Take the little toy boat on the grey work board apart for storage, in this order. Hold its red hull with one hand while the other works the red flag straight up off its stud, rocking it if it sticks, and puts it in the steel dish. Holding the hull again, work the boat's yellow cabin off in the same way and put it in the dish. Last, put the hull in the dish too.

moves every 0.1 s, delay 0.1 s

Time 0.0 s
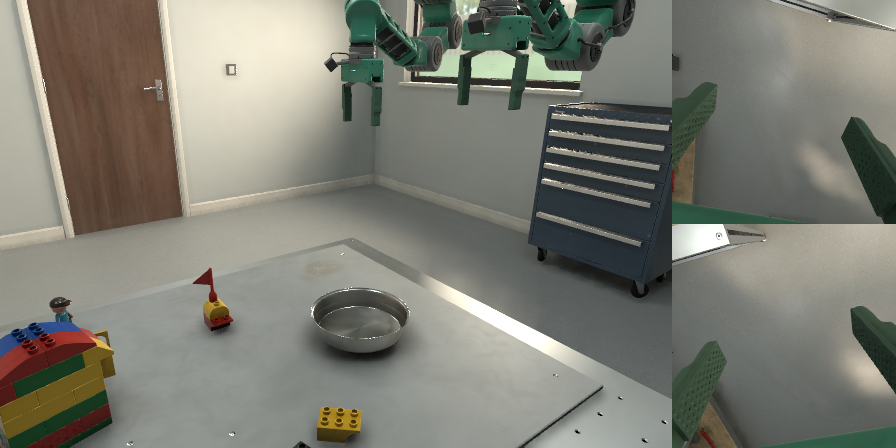C520 R516535540500600500443500582104e566494618 L571519469500600500443500582104e636492528

hold
B501501496
B505504485
B510509471
B515513457
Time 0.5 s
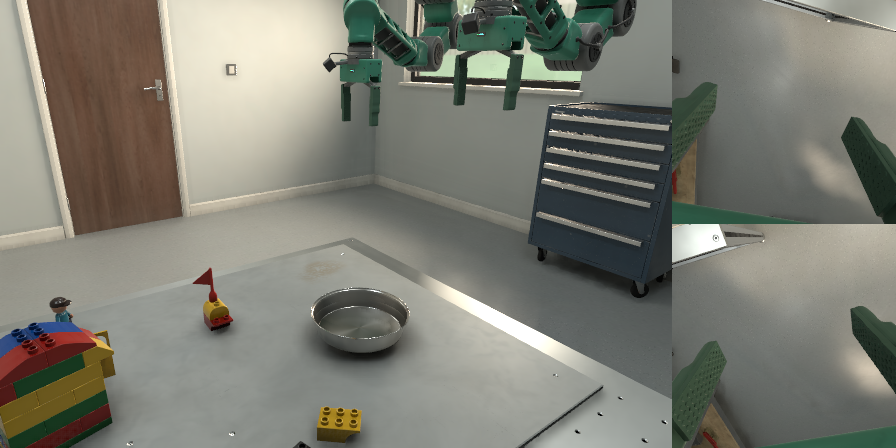C520 R515535542500600500445500584104e567494617 L567519469500600500445500584104e634492527

B520516445
B523518436
B525520431
B526520428
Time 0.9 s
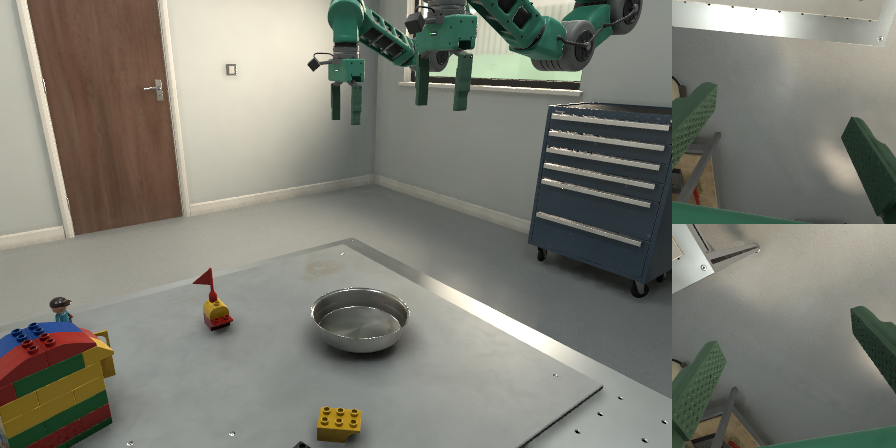C520 R505535547500600500461500592104e569494614 L545519466500600500461500592104e622491513

B526520428
B525519431
B522517438
B518515448
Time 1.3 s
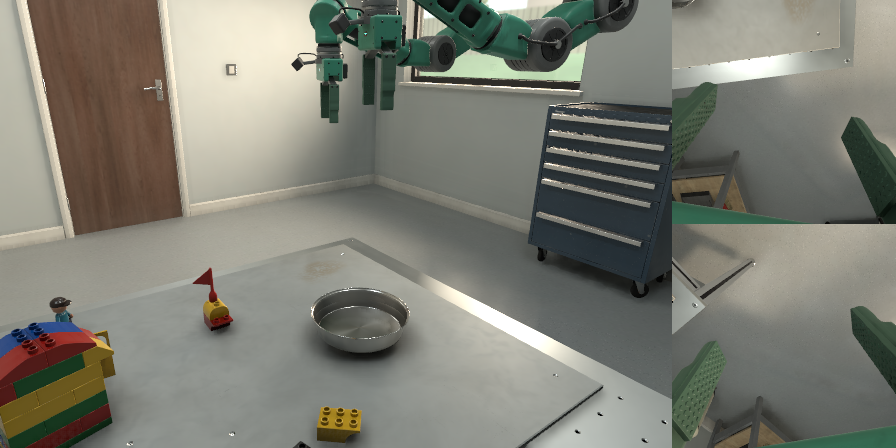C520 R496535556500600500481500598104e572494608 L517519469500600500481500598104e602491498

B514512459
B508507474
B503502488
hold
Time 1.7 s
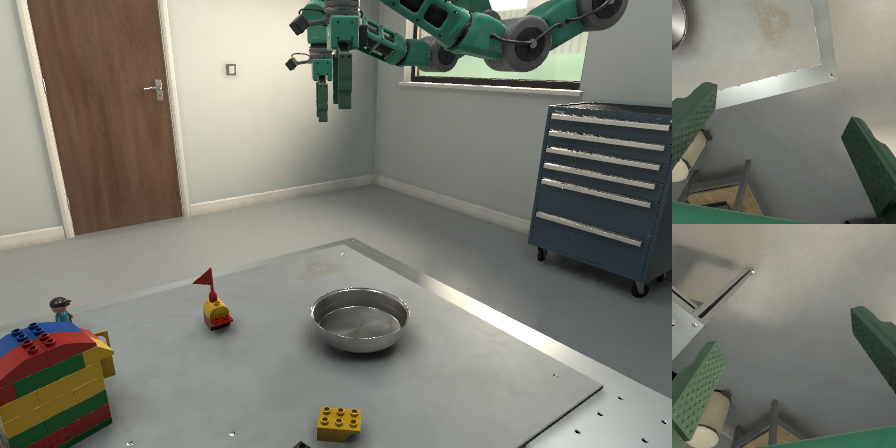C520 R491535562500600500492500600104e574494604 L503519473500600500492500600104e589491492

hold
hold
hold
hold
R494495500499499503460 L496498494500502501460
